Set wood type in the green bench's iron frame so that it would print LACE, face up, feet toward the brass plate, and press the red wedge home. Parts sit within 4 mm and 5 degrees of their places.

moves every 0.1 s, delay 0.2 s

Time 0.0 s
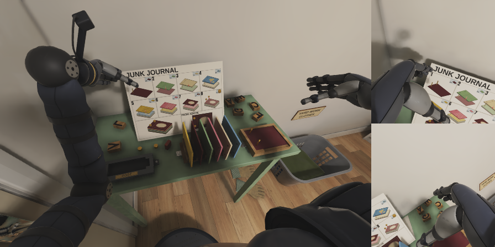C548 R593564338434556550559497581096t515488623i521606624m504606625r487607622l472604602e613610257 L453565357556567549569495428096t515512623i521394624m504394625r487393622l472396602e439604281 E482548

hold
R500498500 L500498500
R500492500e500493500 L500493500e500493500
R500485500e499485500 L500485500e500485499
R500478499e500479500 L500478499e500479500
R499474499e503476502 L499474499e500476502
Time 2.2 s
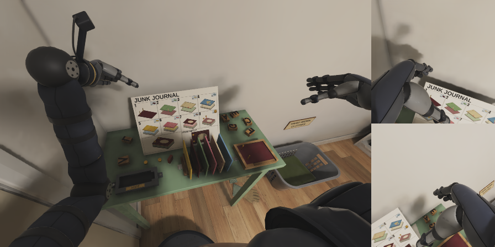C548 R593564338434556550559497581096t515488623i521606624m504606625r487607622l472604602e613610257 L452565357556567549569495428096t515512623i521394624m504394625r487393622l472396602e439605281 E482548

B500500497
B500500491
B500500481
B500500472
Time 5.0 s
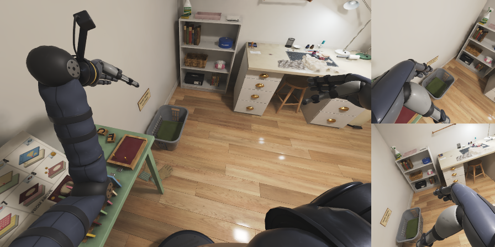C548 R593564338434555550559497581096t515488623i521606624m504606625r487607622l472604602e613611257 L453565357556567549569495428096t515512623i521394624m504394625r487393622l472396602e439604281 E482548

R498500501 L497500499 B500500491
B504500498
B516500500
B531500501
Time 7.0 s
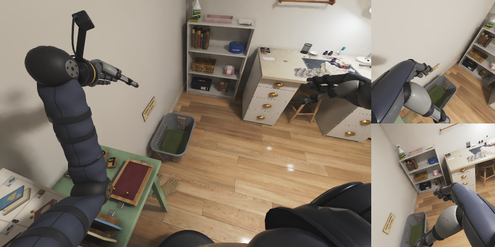C548 R593564338434556550558497581096t515488623i521606624m504606625r487607622l472604602e614610257 L452565357556567549569495428096t515512623i521394624m504394625r487393622l472396602e439604280 E482548

R499500499 B500500565
L499500500 B500500570
R498500501 B500500574
B500500578
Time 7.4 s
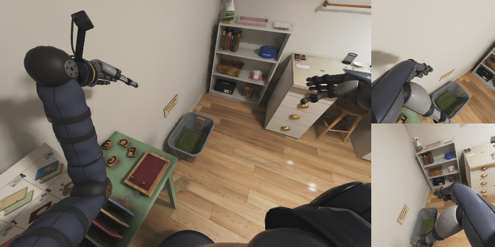C548 R592564339434556550559497581096t515488623i521606624m504606625r487607622l472604602e613610257 L452565357556567549569495428096t515512623i521394624m504394625r487393622l472396602e439604281 E482548

B500500581
L499500499 B500500583
B500500585
B500500585
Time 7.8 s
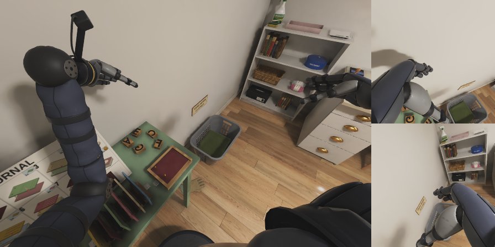C548 R592564339434556550558497581096t515488623i521606624m504606625r487607622l472604602e614610258 L452565357556567549569495428096t515512623i521394624m504394625r487393622l472396602e439604281 E482548

B500500584
B500500582
L500499499 B500500579
B500500576
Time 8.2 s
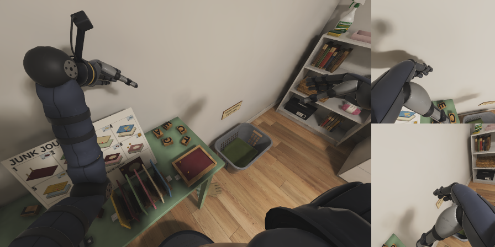C548 R592564339434556550558497581096t515488623i521606624m504606625r487607622l472604602e614610257 L452565357556567549569495428096t515512623i521394624m504394625r487393622l472396602e439605281 E482548

B500500572
B500500567
B500500561
B500500555
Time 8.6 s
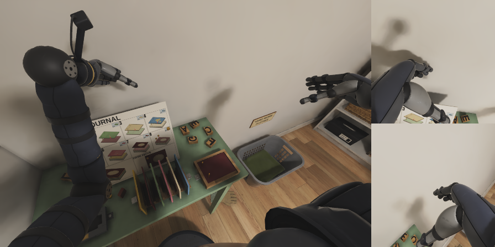C548 R592564339434556550558497581096t515488623i521606624m504606625r487607622l472604602e614610257 L452565357556567549569495428096t515512623i521394624m504394625r487393622l472396602e439604281 E482548

R501500499 L501500500 B500500548
B500500540
B500500532
R501500499 B500500524
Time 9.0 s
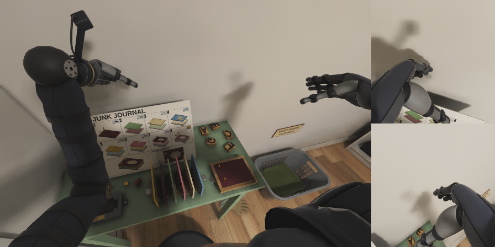C548 R592564339434556550558497581096t515488623i521606624m504606625r487607622l472604602e614610257 L452565357556567549569495428096t515512623i521394624m504394625r487393622l472396602e439604281 E482548

L501500500 B500500516
R502500499 L502500500 B500500507
hold
hold
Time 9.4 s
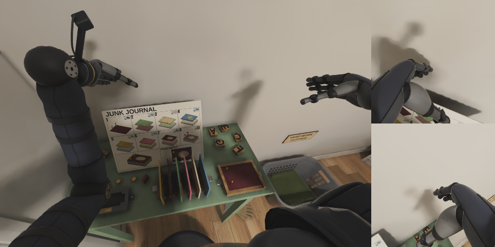C548 R593564338434556550558497581096t515488623i521606624m504606625r487607622l472604602e614610257 L452565357556567549569495428096t515512623i521394624m504394625r487393622l472396602e439604281 E482548

hold
hold
R499499500
hold
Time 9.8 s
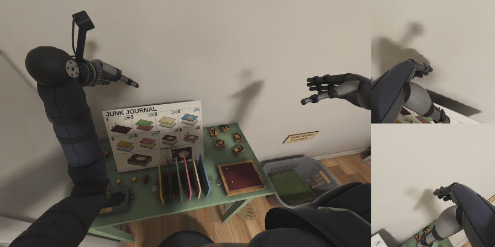C548 R593564338434556550558497581096t515488623i521606624m504606625r487607622l472604602e613611257 L453565357556567549569495428096t515512623i521394624m504394625r487393622l472396602e439605281 E482548

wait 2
Ri499500500m500496500
Ri497500500m500476497r500484501l500495502
Ri496500500m501449480r500456492l502471507
Ri495500500m502445456r502438465l506442491
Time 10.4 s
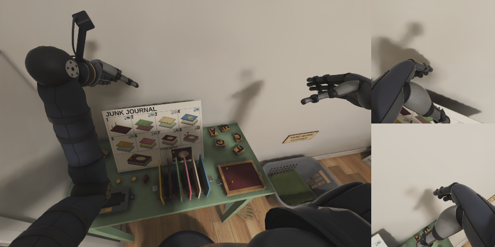C548 R593564338434556550559497581096t515488623i521606624m504604625r487606622l472604602e613610257 L453565357556567549569495428096t515512623i521394624m504394625r487393622l472396602e439605281 E482548

Rm502466456r503452448l507442463
Rm501488473r502478457l505467455
Rr501497480l501493467
Rm500499495r500500495l500500489
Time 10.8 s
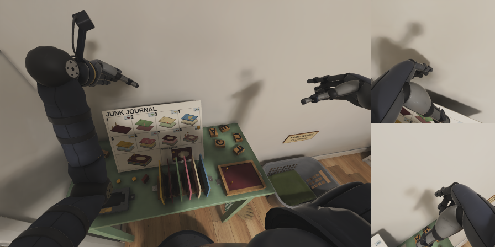C548 R593564338434556550559497581072t515488623i515605624m506545581r490540580l479540582e613610257 L453565357556567549569495428096t515512623i521394624m504394625r487393622l472396602e439604281 E482548

Rr500500498l501500498
Rr500501497l500500498
Rr500501497
Rr500500498l500500498
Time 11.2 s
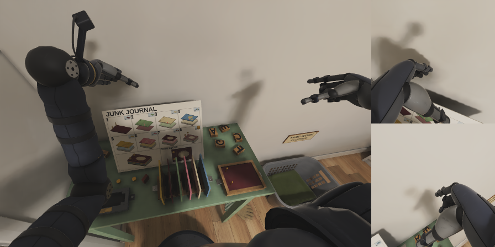C548 R593564338434556550559497581072t515488623i515605624m506544574r490540568l479539562e614610257 L452565357556567549569495428096t515512623i521394624m504394625r487393622l472396602e439604281 E482548

Rr500500499
R499502502499500500500t500505502i500490502 L500502498500500499500t500495501i500504501m500505500r500505500l500503502
R498510508497501498500t500512502i500483502 L500511493501499496500t500489501i500512501m500512500r500512500l500509505e494511490
R496519516494501495500t500511501i500485501 L500521488501499493500t500489501i500513501m500512500r500512500e487521480
R493528523492501494500t500512500i500496500 L499531481502499491500t500487500i500512500m500512500r500512500l501509504e478530467
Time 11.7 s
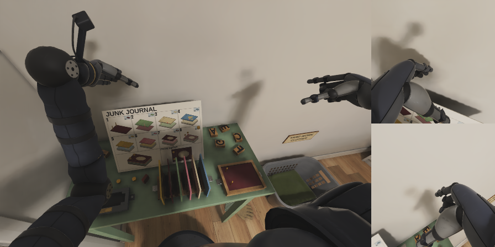C548 R593565339434556550559497581066t515490624i515600625m506544574r490540566l479539560e614610257 L453565357557566549569494428096t515509624i521397625m504397625r488396622l472397603e438607279 E482548

R490536527492503493500t500504500i500501500 L500538476503500490500t500488500i500511500m500512500r500512500l501510503e471535455
R486543529493505493500t500509501i501489500m500500499r500500499l500500499 L500546471503500488500t500488500i500511500m500512500r500512500l500510502e464536441
R482548529494507493500t500503500i500497500m500499500r499500500 L501550467503500486500t500497500i500501500m500501500r500506500l500506501e460533429
R479551528496509494500t500511500i500491500m500500499r500500499 L501552463502500484500t500488500i500504500m500502500r500505500l500505500e475531421
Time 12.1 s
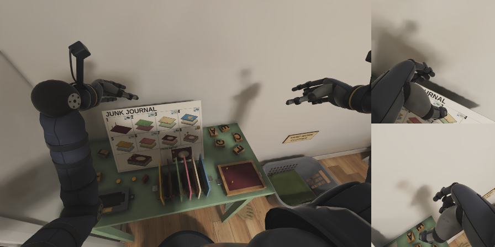C548 R590578349441567545561501579050t515503625i515591626m506544574r490540566l479539560e616608257 L453579348564556552569487429065t515493624i521414626m504413625r488413622l473411609e427620261 E482548

R477552527498511494500t501524497i501481498m500500497r500500497l501500498 L501552461500500481500t500497500i500504500m500504500r500503500e498529419
R475552526498512495500t500498500i500503500m500500501r500500501l501500500 L501548460497498479500t500497500i500504500m500505500l500503500e514523421
R475552526497512495500t500491500r500500501l500500501 L500543459494496477500t500498500i500502500m500501500
R474552527496512495500t499485500m500500502 L499535459490496475500t501484498i500507499m500503499
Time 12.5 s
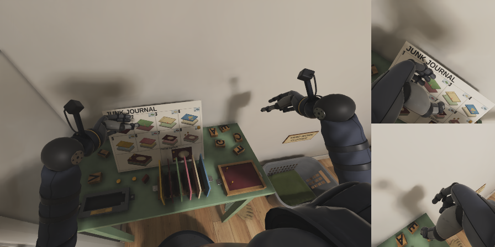C548 R581600361453575547571499571023t516520624i516573625m506544572r490540564l479539558e613611260 L454600333576537553564471429051t515485625i521420626m504418625r488419622l473417609e423632227 E482548

R474551528494512495500 L498528461487496474500t500501500i500501500m500502500
R474549528492511495500 L498521463484496474500i500499500
R475548528491510495500 L499516464482497474500
R478546525491509496500 L500513465480499474500
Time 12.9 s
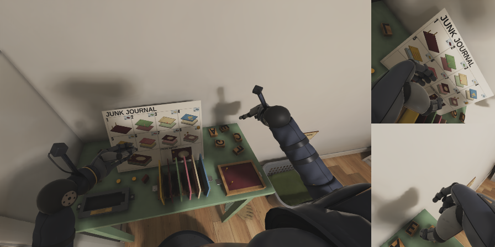C547 R571623373467581548582499557044t515506624i515587626m506544574r490540566l478539560e601618273 L454614315582516555552439440042t516479624i521423625m504421625r488420622l473418609e430634204 E482548

R482542521492508496500 L501513464479500475500t500501500
R486538516494506497500 L502515463479500476500
R490534512496505497500 L504519461479500477500
R493529509497504498500 L507525459479500479500
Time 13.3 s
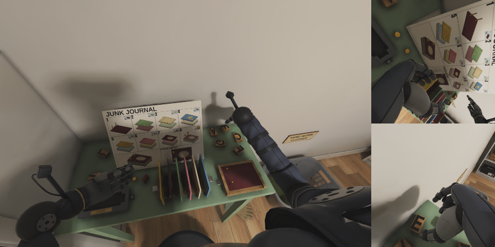C548 R563642383478589541588500547045t515506624i515587626m506544574r490540566l478539560e587622283 L454619300584501555524410464050t515486624i521421625m504421625r488420622l473418609e433632191 E482548

R496523506498503499500e491502506 L510531458480500481500
R498513502e497500503 L512536458481500483500
L514540458483499485500
R500500500 L516543459485499488500e508476463
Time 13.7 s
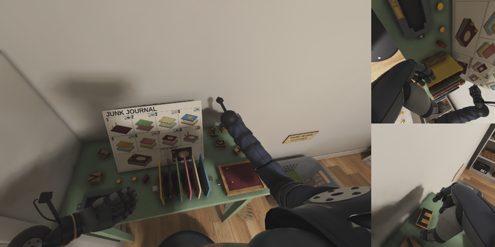C548 R560654386482591538591500542045t515506624i515587626m506544574r490540566l478539560e582623286 L457630282582492557495400493050t515486624i521421625m504421625r488420622l473418609e439626175 E482548

L517546460486498490500e503476467
L516547461486498492500e509480474
L516546463487498493500
L517542466489498493500e504486484
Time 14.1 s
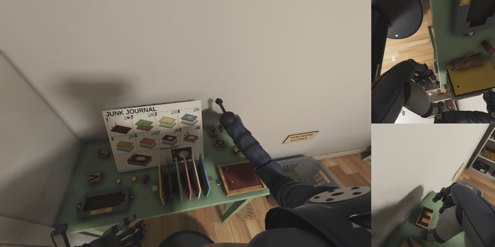C547 R560654387482591538591500542045t515506624i515587626m506544574r490540566l478539560e582623286 L463649265579491561477404515050t515486624i521421625m504421625r488420622l473418609e444616162 E482548

L515539469491497494500e497487487
L512535473492497496500
L510530477493498497500
L509525482495499497500
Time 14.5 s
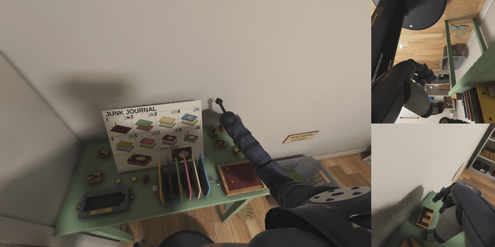C548 R560654387482591538591500542045t515506624i515587626m506544574r490540566l478539560e582623286 L470667251575493565467410528050t515486624i521421625m504421625r488420622l473418609e445611156 E482548

L508519486496499498500
L505511493
L501503498499500500500
L499500500
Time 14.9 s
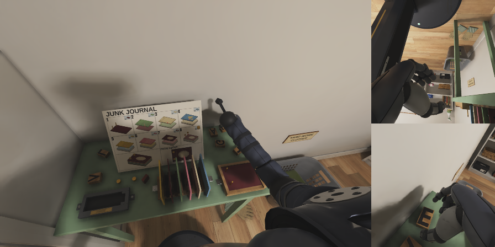C548 R560654387482591538591500542045t515506624i515587626m506544574r490540566l478539560e582623286 L473676244574495568463413534050t515486624i521421625m504421625r488420622l473418609e448611156 E482548

hold
R500501501t500504500i500497500 L500500500
R498505503499500500500
R496510505t500502500i500501500
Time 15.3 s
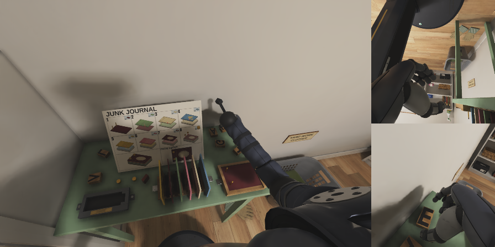C548 R560654387482591538591500542044t515506624i515587626m506544574r490540566l478539560e582623286 L473677244574495567463414534050t515486624i521421625m504421625r488420622l473418609e448611156 E482548

R496514504499500499500t500509500i500493500m500500499r500500499l501500499
R498514502t500501500i500499499m500500501r500500501l501500500
R500511501t500507500i500494500m500500499r500500499l500500499
R501509500t500496500i500502500m500500501r500500501l500500501
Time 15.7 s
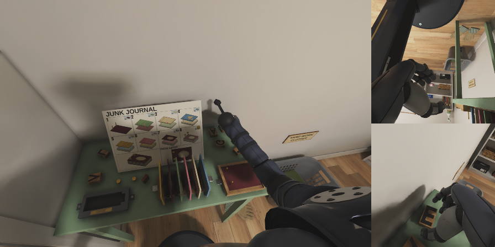C548 R559659388483591537591500542036t515512624i515583626m506544574r490540565l479539559e579624287 L473677244574495567463414534050t515486624i521421625m504421625r488420622l473418609e448611156 E482548

Rt500497500
Ri500503500
hold
hold
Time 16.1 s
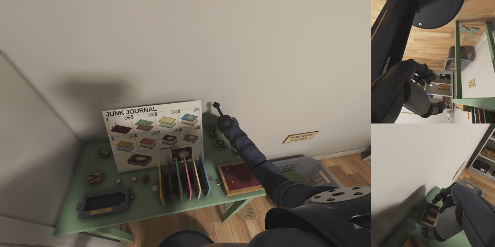C548 R559662388483591537591500542037t515511624i515583626m506544575r490540566l479539560e579624287 L473677244574495567463413534050t515486624i521421625m504421625r488420622l473418609e448611156 E482548

R500500500t500506500i500496500
hold
Ri500496500
Rt500504500i500495500
Rt500503500i500495500
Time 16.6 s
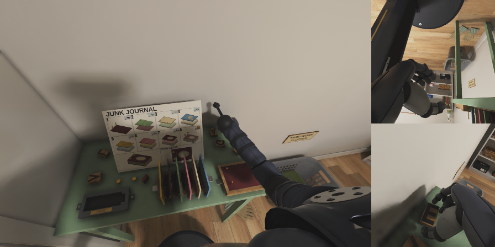C548 R559662388483591537591500542032t515515624i515581626m506544575r490540566l479539560e579624287 L473677244574495567463413534050t515486624i521421625m504421625r488420622l473418609e448611156 E482548

Rt500499500i500500499
Rt501505499i501494499m500500499r500500499l500500499
Rt501512498i501488498m500500497r500500497l501500497
R500498500t501518497i501483498
R499492499500499499500m500500497r500500497l501501497
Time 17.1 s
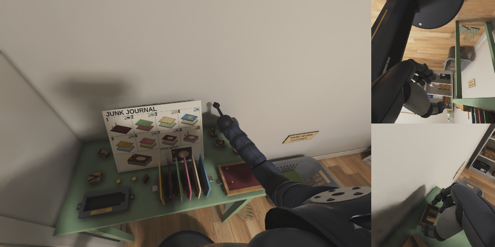C548 R559662388483591537591500542029t515517624i516577625m506544574r490540565l479539559e579624287 L473677244574495567463414534050t515486624i521421625m504421625r488420622l473418609e448611156 E482548

R499485496500496497500t501511498i501489498m500500497r500500497l501500497
R498476493501492494500t501509498i501490498m500500497r500500497
R496470488502488491500t501511498i501488498m500500497r500500497l500500498
R493467482502483488500t500512497i501487497m500500497r500500497l500500498e526492492
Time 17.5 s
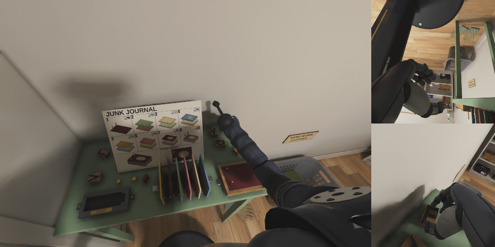C548 R559655387485592536588495548019t516523624i516571625m506544570r490540561l479539555e581623286 L473677244574495567463414534050t515486624i521421625m504421625r488420622l473418609e448611156 E482548

R491467477502480485500t500513497m500500497l500501498e532489491
R490469473502476483500
R489471472502474482500t501513497m500500497r500501498l500501498
R488474473501473481500
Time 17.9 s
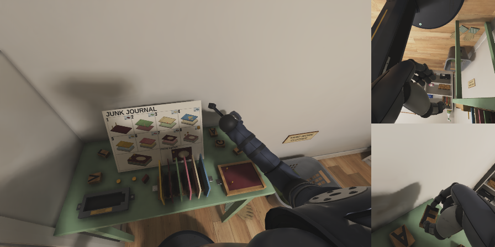C548 R555642377494593536568477570020t515523624i515571625m506544566r490540559l479540553e594619282 L473677244574495567463414534050t515486624i521421625m504421625r488420622l473418609e448611156 E482548

R488478475500473481500
R488481478499472481500m500501498r500501499l500501499e531472501
R488483480498472482500e530468504
R489485482497472482500
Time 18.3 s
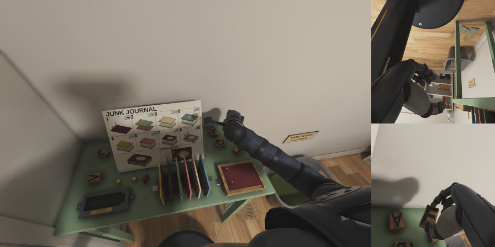C548 R551632367506593537526463589020t515523624i515571625m506544563r490541557l478541551e607610280 L473677244574495567463414534050t515486624i521421625m504421625r488420622l473418609e448611156 E482548

R489486483496472482500r499502499l500501500
R489488485494472482500
R488489487494472482500
R488490488493472483500
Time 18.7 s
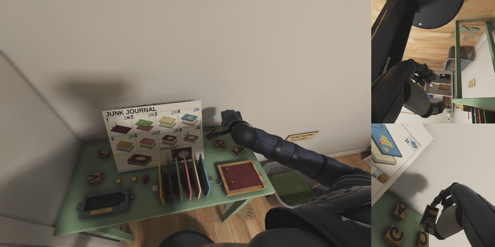C548 R546626359516592536478467592020t515523624i515571625m506545562r490543556l478542551e617596283 L473677244574495567463413534050t515486624i521421625m504421625r488420622l473418609e447611156 E482548

R489491488492472483500
R489492489491472483500
R488493489491472483500
R488493490490472484500
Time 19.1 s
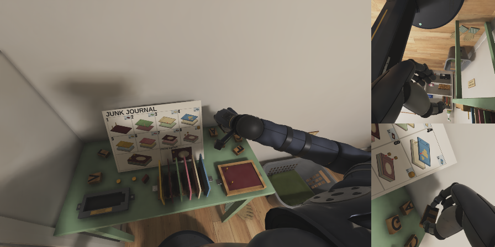C548 R542622354526590535436489576020t515523624i515571625m506545562r490543556l478542551e620586288 L473677244574495567463413534050t515486624i521421625m504421625r488420622l473418609e448611156 E482548

R488494491489472484500
R488495491488472484500
R487495491487472484500
R486496491486473485500
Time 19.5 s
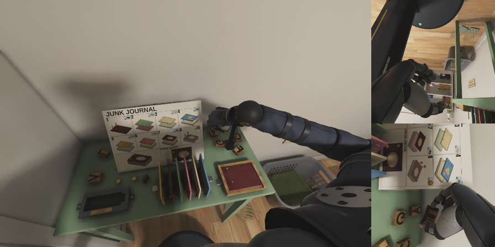C548 R537620350533588533412517544020t515523624i515571625m506545562r490543556l478542551e616584296 L473677244574495567463413534050t515486624i521421625m504421625r488420622l473418609e448611156 E482548

R486497491485474486500
R487498491486476487500
R487498492487478489500
R488499492487481491500
